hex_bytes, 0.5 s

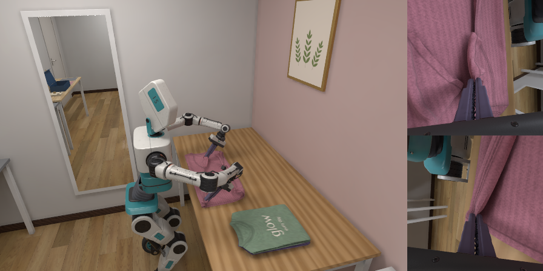R -7 1008 1238, -68 71 -16, 69 70 16, 3. L -1 994 1732, -56 81 -14, -79 -58 -19, 3. Base. Camera 1050, -1 43 90, 100 3 0

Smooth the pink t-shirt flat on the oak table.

80389580E91480F7F9FAD7FE72489E6F77F680DFB2800800800
